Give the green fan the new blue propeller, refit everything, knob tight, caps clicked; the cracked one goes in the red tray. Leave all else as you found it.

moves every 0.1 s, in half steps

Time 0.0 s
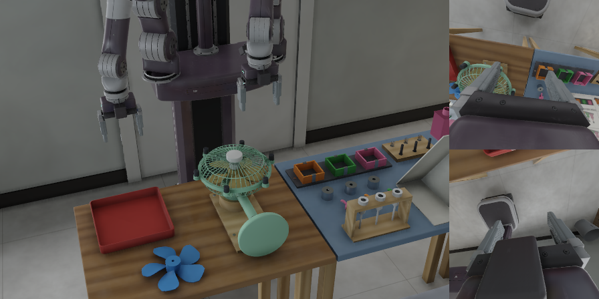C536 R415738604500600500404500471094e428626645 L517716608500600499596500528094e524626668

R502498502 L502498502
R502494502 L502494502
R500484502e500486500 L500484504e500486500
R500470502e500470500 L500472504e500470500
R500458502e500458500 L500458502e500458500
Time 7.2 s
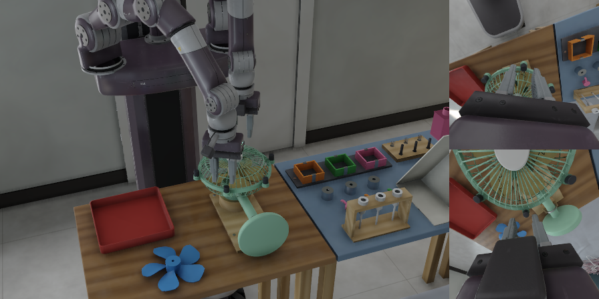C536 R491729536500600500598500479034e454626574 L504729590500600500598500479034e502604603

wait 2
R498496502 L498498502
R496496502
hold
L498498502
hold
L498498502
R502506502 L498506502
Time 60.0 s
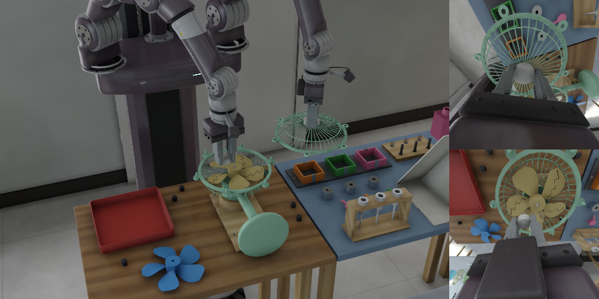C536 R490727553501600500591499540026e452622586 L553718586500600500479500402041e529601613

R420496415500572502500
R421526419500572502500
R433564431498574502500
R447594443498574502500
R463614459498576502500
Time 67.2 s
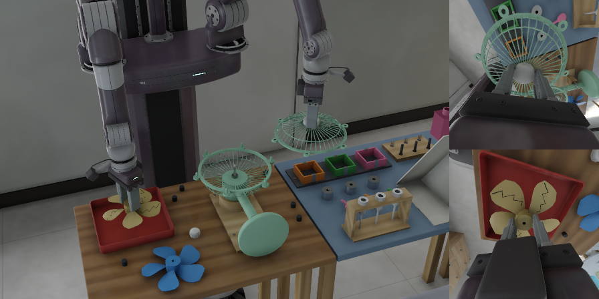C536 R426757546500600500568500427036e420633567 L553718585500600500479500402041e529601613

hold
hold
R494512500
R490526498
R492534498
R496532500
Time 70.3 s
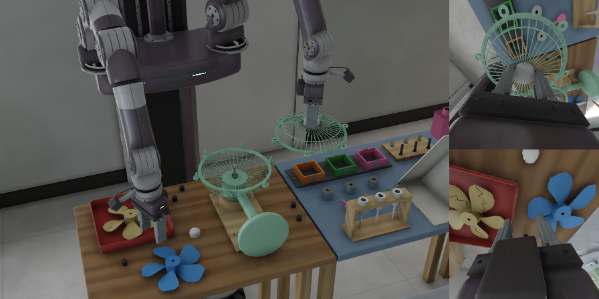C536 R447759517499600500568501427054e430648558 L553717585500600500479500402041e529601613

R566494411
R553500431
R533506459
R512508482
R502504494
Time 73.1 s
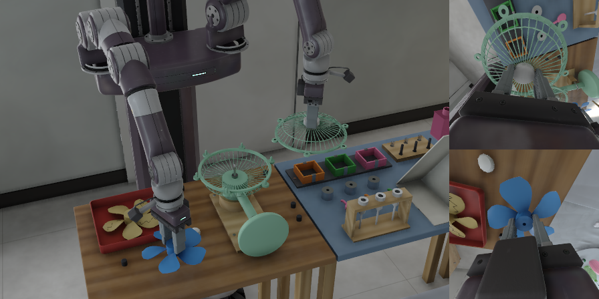C536 R460751503500600499568499427036e436651554 L553718585500600500479500402041e529601613

R535400563
R543416575
R550430585
R556446595
R558458599
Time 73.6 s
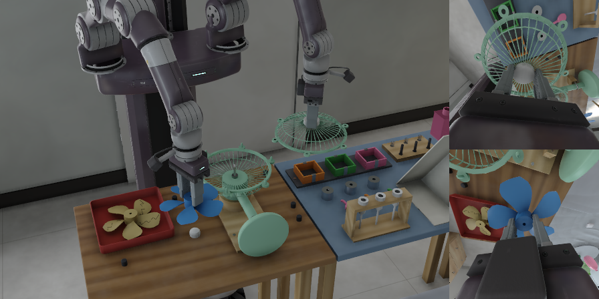C536 R473730523500600499568499427036e443628567 L553718585500600500479500402041e529601613

R560470603
R560480605
R560490605
R562496603
R560504599
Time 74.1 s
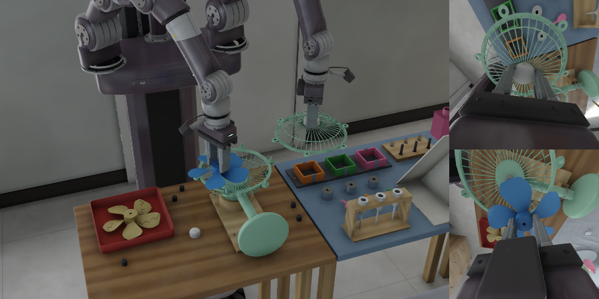C536 R490726549500600499568500427036e452620582 L553718585500600500479500402041e529601613

R552510589
R535516563
R517518536
hold
R498502504
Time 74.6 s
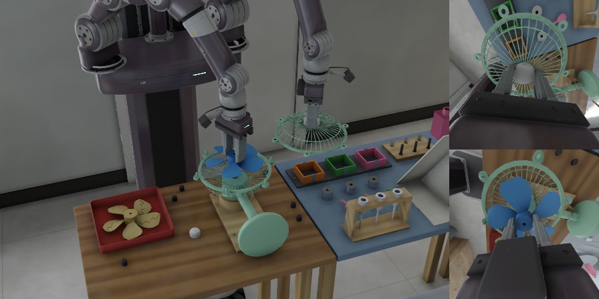C536 R498730562500600500568500427036e458622589 L553718585500600500479500402041e529601613

hold
hold
hold
R498502502
R498506502
R498510502
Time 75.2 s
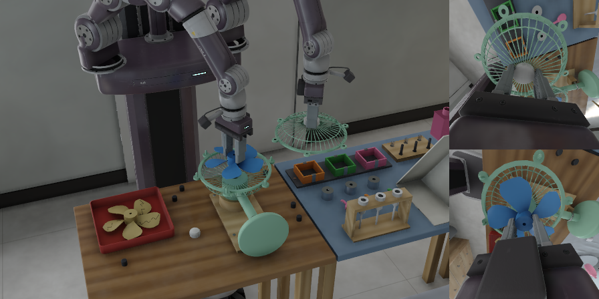C536 R498731563500600500568500427036e458623589 L553718585500600500479500402041e529601613

R498510502
R498508502
R498508502
R498512500
R498512498
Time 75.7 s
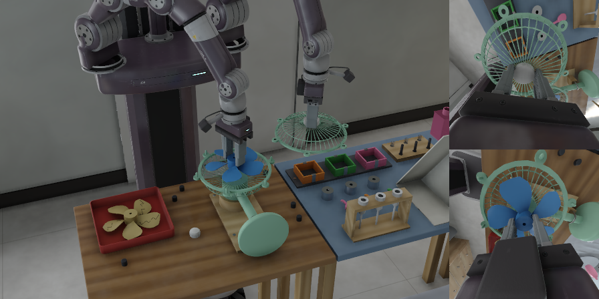C536 R498734563500600500568500427036e459625588 L553718586500600500479500402041e529601613

R498508498
R498508500
R498512500
R498510500
R498508498
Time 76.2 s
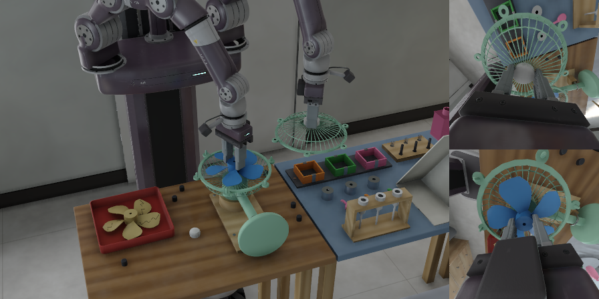C536 R498736563500600500568500427036e459627588 L553718585500600500479500402041e529601613

R498508498
R498508498
R498508498
R498508498
R498508498
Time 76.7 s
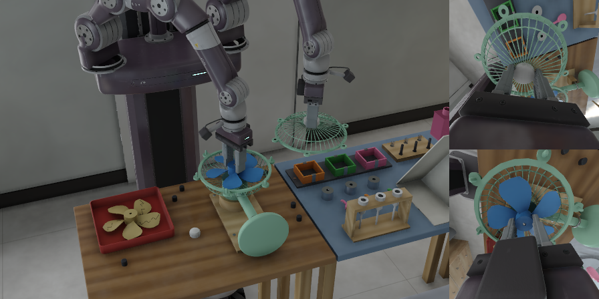C536 R498739563500600501568500427036e460629587 L553718586500600500479500402041e529601613

R498508498
R498508498
hold
hold
R498498500500500500500
hold
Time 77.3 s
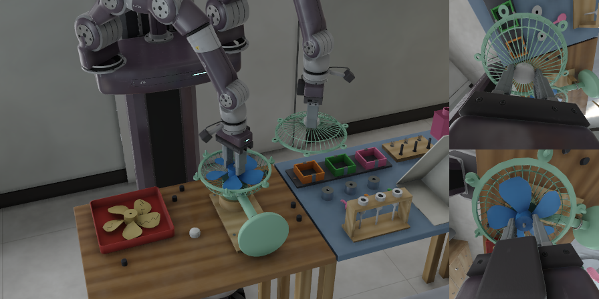C536 R498741563500600501568500427036e461630587 L553718586500600500479500402041e529601613

hold
hold
R498498502
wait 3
R498498502500500500510
hold
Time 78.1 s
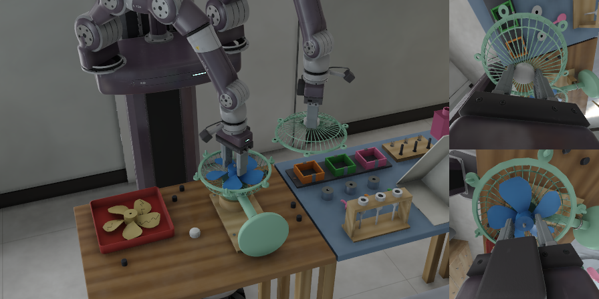C536 R498741563500600501568501427046e461630587 L553718585500600500479500402041e529601613

hold
R498488500
R496470498
R490460490
R480462480
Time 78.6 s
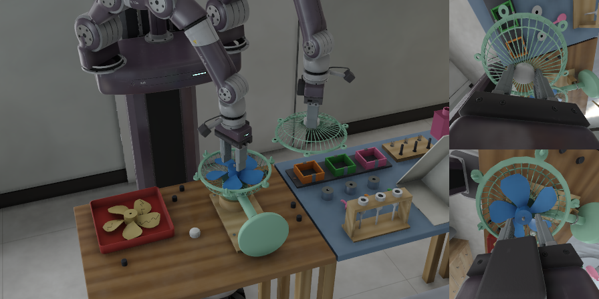C536 R497735562500600500568500427046e459626587 L553718586500600500479500402041e529601613

R459466457
R435470433500502500500
R422486415
R418508409
R421540417
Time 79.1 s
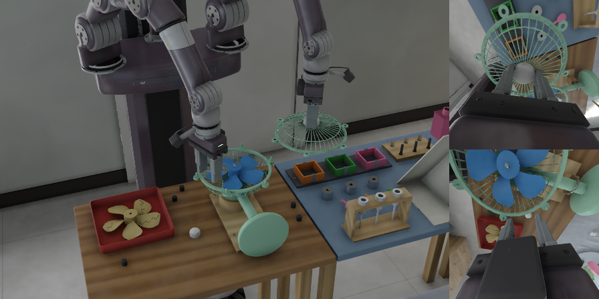C536 R480732542500600501568500426046e449623578 L553717585500600500479500402041e529601613

R435572431
R451600449
R467618467
R480612484
R490590494
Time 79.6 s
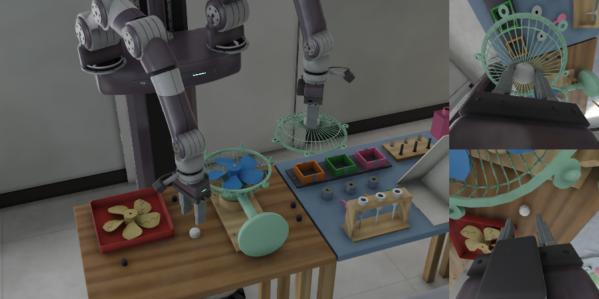C536 R470759532500600501568501426046e446643565 L553718585500600500479500402041e529601613

R496558498
R498526502
hold
R498500502
hold
hold
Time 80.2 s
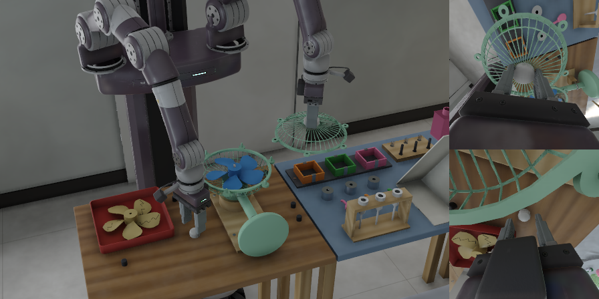C536 R470764532500600500568500426046e447650564 L553718585500600500479500402041e529601613

R498502502
R498514502
R498526502
R498530500
R498524500
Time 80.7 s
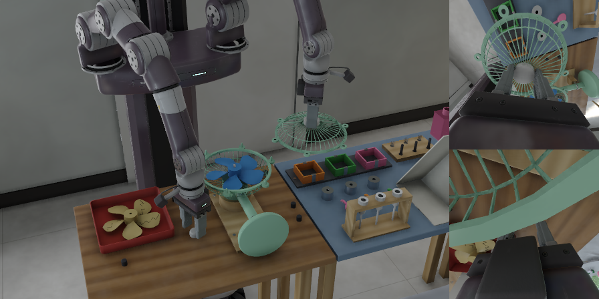C536 R470769532500600501568501426046e447654564 L553718585500600500479500402041e529601613

R498512502
hold
hold
R498498500
R498500500498500500460
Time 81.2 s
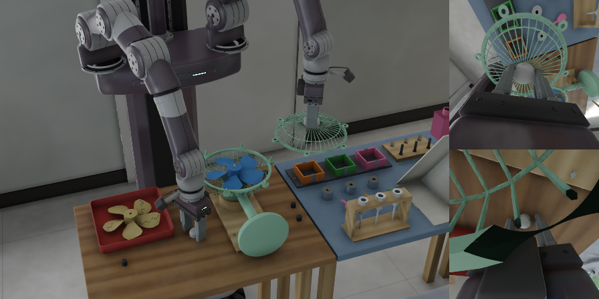C536 R470771532500600500568500426046e447655563 L553718585500600500479500402041e529601613

R498500500498500500460
R498498502500500500460
hold
hold
hold
R498466502500484498500
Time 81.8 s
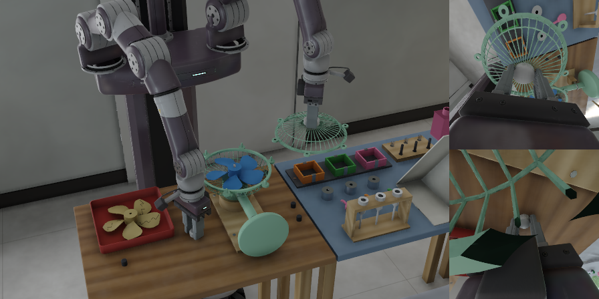C536 R470771532500600500569500427026e447655564 L553718585500600500479500402041e529601613

R500430502500468498500
R504398506500450500500
R508382512500434500500
R516374520502426500500
R523378530502426502500
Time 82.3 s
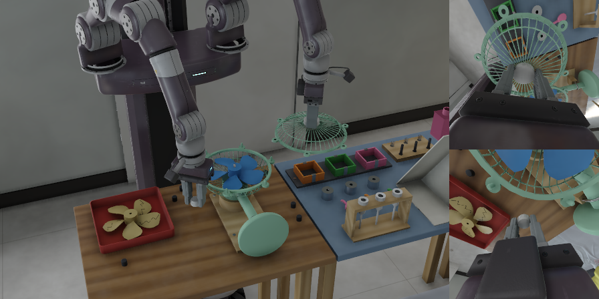C536 R473743535501600499596499472026e446633569 L553718586500600500479500402041e529601613

R535392547502426502500
R549410561502426500500
R563442575502428500500
R573472583502428500500
R576506587502428500500
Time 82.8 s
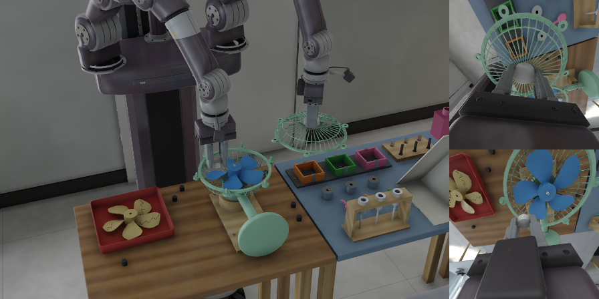C536 R489727552500600499593500537026e450619583 L553718586500600500479500402041e529601613

R571526581502432500500
R549534561500450498500
R527530536500470498500
R512518516500486498500
hold
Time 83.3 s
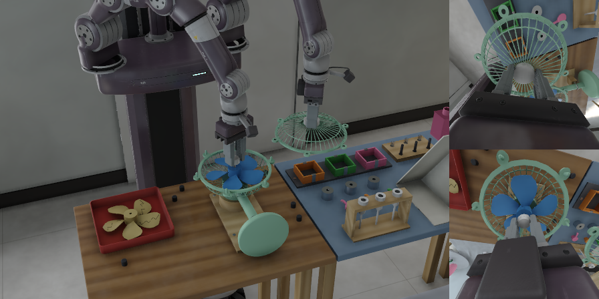C536 R499734563500600500577500564026e459625589 L553718585500600500479500402041e529601613

R498498502
hold
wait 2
R498500500
R498504500
R498508502
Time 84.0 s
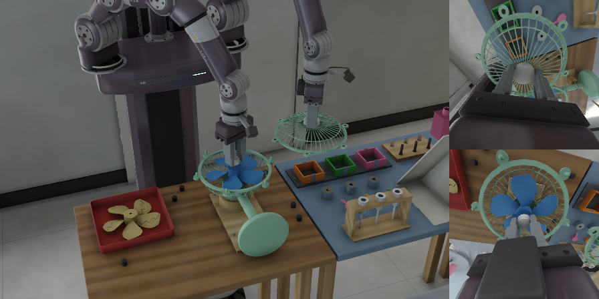C536 R499734563500600500577500564026e459625588 L553718585500600500479500402041e529601613

R498510502
R498510502
R498508500
R498506502
hold
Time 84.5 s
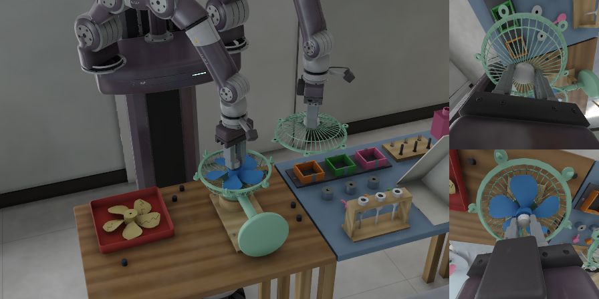C536 R499736563500600499577500564026e460627588 L553717585500600500479500402041e529601613

hold
hold
R498502502502526500500
R498502502500556500500
R498502502500588500500
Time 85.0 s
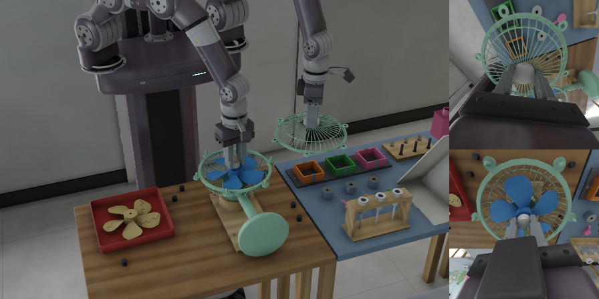C536 R499736563500600500591500542026e460627588 L553718585500600500479500402041e529601613

R498502502500608500500
R498502502500620500500
R498502502500622500500
R498502502500620500500
R498502502500622500500
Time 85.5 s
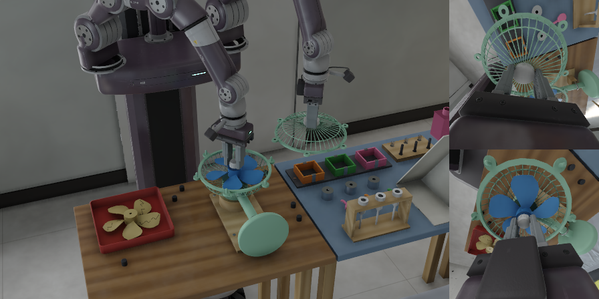C536 R498737563500600500580500440026e460627588 L553717586500600500479500402041e529601613

R498502502500622500500
R498502502500620500500
R498502502500620500500
R500502502500622500500
R500502502500622500500
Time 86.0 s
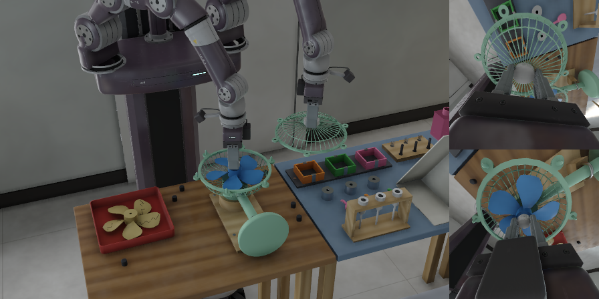C536 R498737563500600500484500401026e459626588 L553718586500600500479500402041e529601613

R500502502500620500500
R500502502500622500500
R500502500500622500500
R500502500500622500500
R500502500500622500500
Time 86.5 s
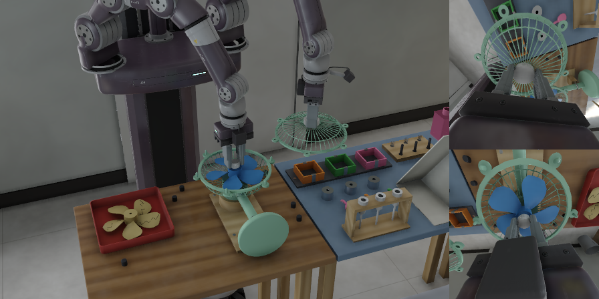C536 R498737564500600500409501459026e460626588 L553718586500600500479500402041e529601613

R500502500500620500500
R500502500500620502500
R500502500500622502500
R500502500500622500500
R498502500498620500500
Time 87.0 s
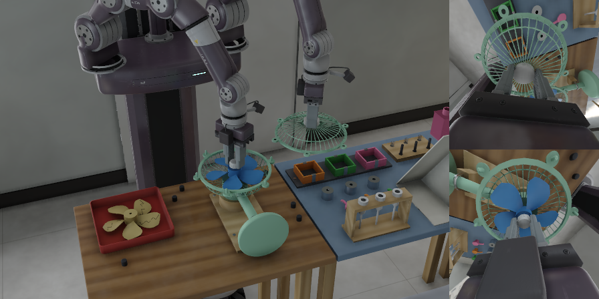C536 R499737564500600500429500570026e460627588 L553718585500600500479500402041e529601613

R498502498500622500500
R498502498500622500500
R498502500500618500500
R498502500500594500500
R498502500500566502500
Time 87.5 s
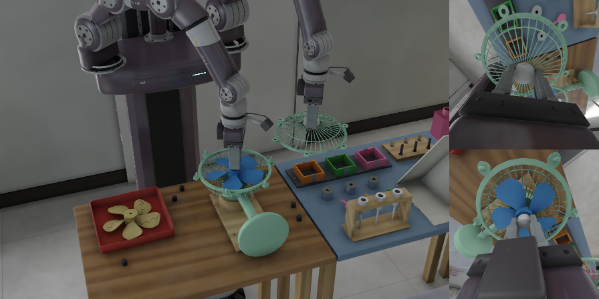C536 R499737563501600500517500599026e460627588 L553717585500600500479500402041e529601613

R498502500500536502500
R498502502500514500500
hold
hold
R498498502
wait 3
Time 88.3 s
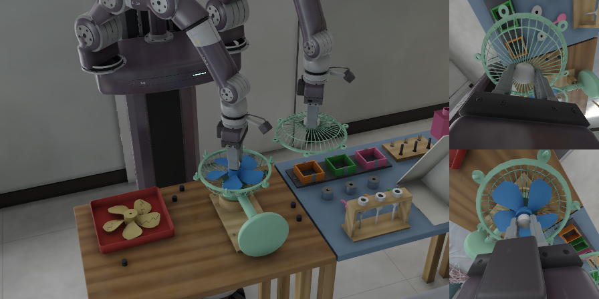C536 R499737563500600500527500596026e460627588 L553718585500600500479500402041e529601613

R498500502500484500512
R498500502500460500500
R498500502500426498500
R498498502500398498500
R496498502500384500500
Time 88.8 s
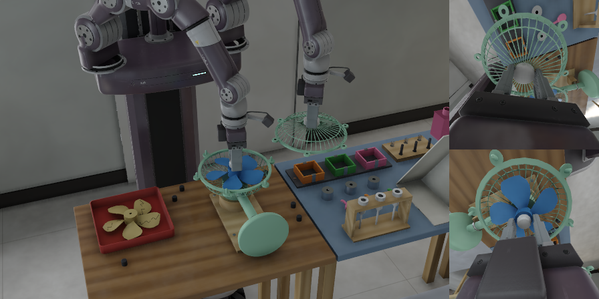C536 R499737563500600500478500598038e460627588 L553718585500600500479500402041e529601613

R496498504500380500500
R496498504500380500500
R496496502500380500500
R496496500500380500500
R496498500502380500500
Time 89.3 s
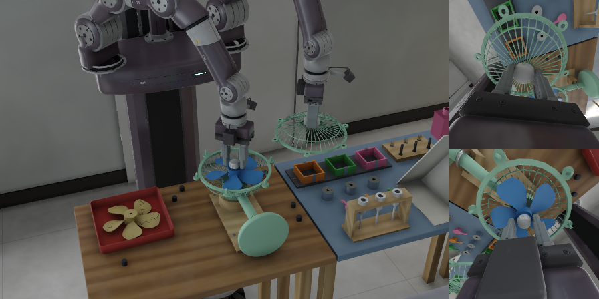C536 R499737564500600500407500536038e460626588 L553718585500600500479500402041e529601613

R496498500502380500500
R496498500500380500500
R496498500500380500500
R496498502500380500500
R496498500500380500500
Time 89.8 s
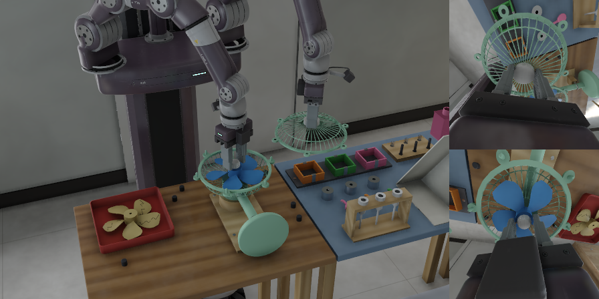C536 R498737563500600500426500433038e460626588 L553718585500600500479500402041e529601613

R496498500500380500500
R498498500500380500500
R498498500500380500500
R498498500502380500500
R498498498502380500500
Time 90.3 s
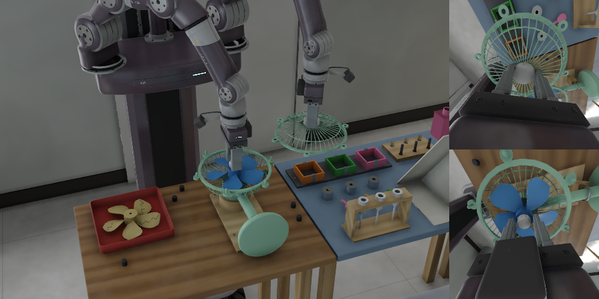C536 R498737563500600500536500407038e460626588 L553718585500600500479500402041e529601613

R500500500500380498500
R500500500500380498500
R500498502500382500500
R500498500500384500500
R498498500500406498500
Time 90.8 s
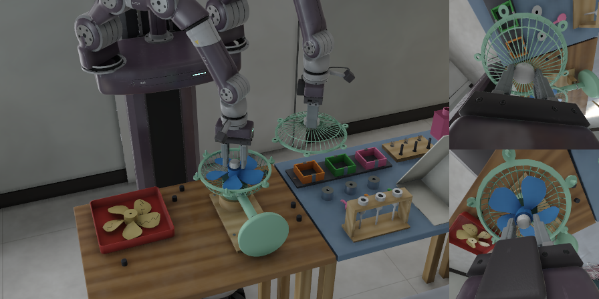C536 R499737563500600500599500488038e460627588 L553718585500600500479500402041e529601613

R498498500500434498500
R498498502500466500500
hold
hold
hold
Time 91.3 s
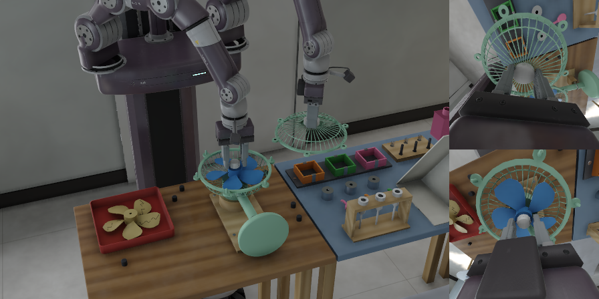C536 R499737563500600500598500519038e460627588 L553718585500600500479500402041e529601613

R498498500498518498462
R498498500498540498500
R496498502500574500500
R498498502500602500500
R498498502500618500500
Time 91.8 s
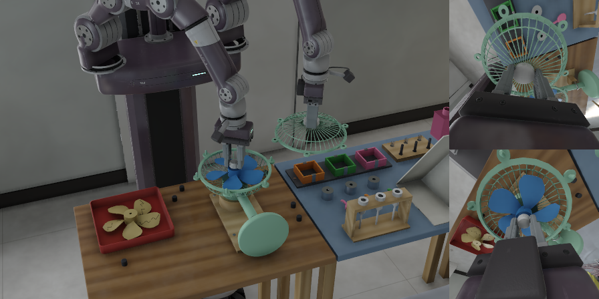C536 R498737563500600500592500460026e460626588 L553717585500600500479500402041e529601613

R498498502500622500500
R498498502500622500500
R498498502500622500500
R498498502500622500500
R500498502500620500500
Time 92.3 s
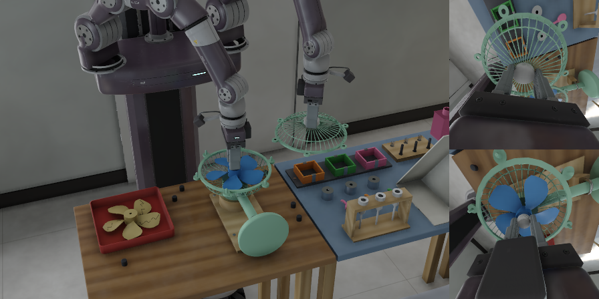C536 R498737563500600500506500400026e460626588 L553718586500600500479500402041e529601613

R500498502500620500500
R500498502498622500500
R500498502498622500500
R500498500498620500500
R500498500498620500500
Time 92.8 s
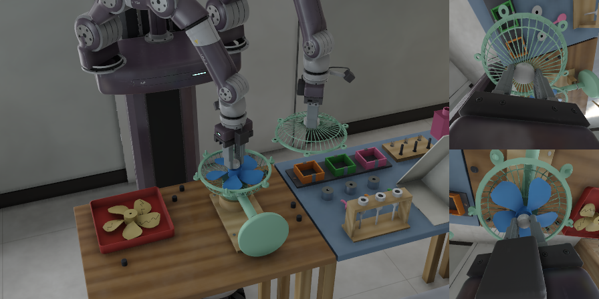C536 R498737564500600500414500449026e460626588 L553718586500600500479500402041e529601613

R500498500498622500500
R500498500498620500500
R500500498498622500500
R500500498498622500500
R498500498498620500500
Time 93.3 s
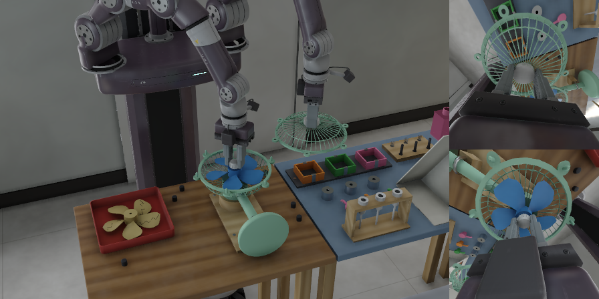C536 R499737564500600500410500544026e460626588 L553717586500600500479500402041e529601613

R498500498500620500500
R498500498500622500500
R498500498498620500500
R498500498500616502500
R496500500500592502500
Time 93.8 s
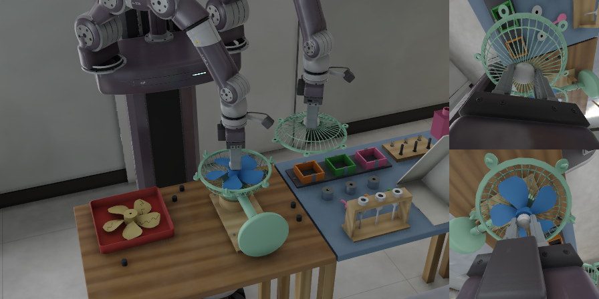C536 R499737563500600500506500600026e460627588 L553718585500600500479500402041e529601613

R496500500500566500500
R496500500500536500500
hold
hold
hold
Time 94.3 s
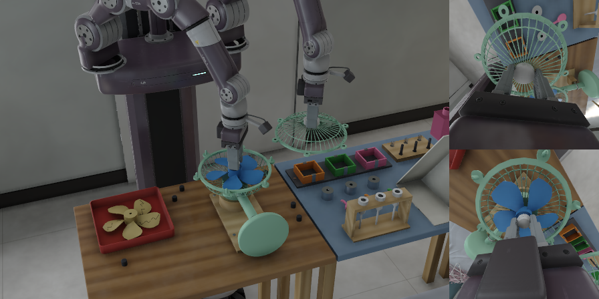C536 R499737563500600500528500596026e460627588 L553718586500600500479500402041e529601613

R496500502500482500512
R496500502500460500500
R496498502500426500500
R498496502500396500500
R498496504500382500500
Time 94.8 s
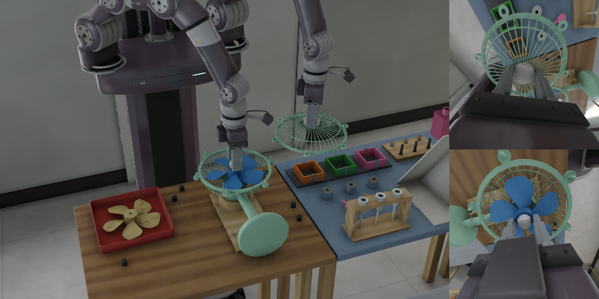C536 R499737563500600500467500595038e460627588 L553718585500600500479500402041e529601613

R498498504500380500500
R496498502500380500500
R496498502500380500500
R496498502500380500500
R496498502502380500500
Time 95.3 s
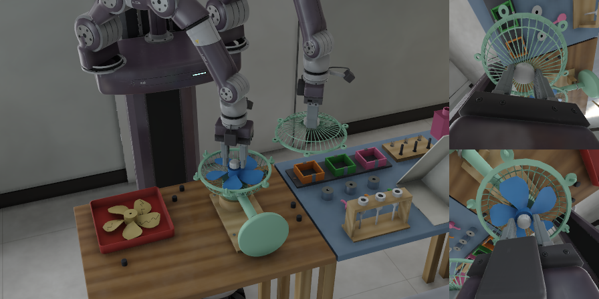C536 R498737564500600500401500514038e460626588 L553718585500600500479500402041e529601613

R496498500502380500500
R496498500500382498500
R496498500500380498500
R496498500500380500500
R498498498500380500500
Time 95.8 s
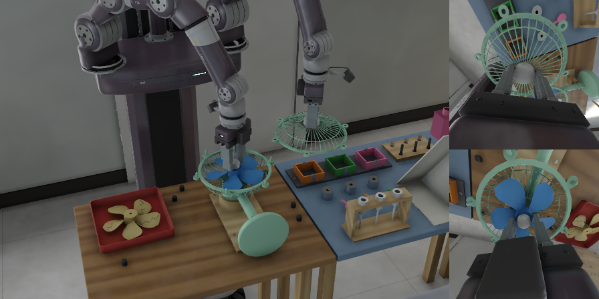C536 R498737563500600500442500419038e460626588 L553718585500600500479500402041e529601613

R498498498500380500500
R498498500500380500500
R498498500500380500500
R498498500500380500500
R498498500500380500500
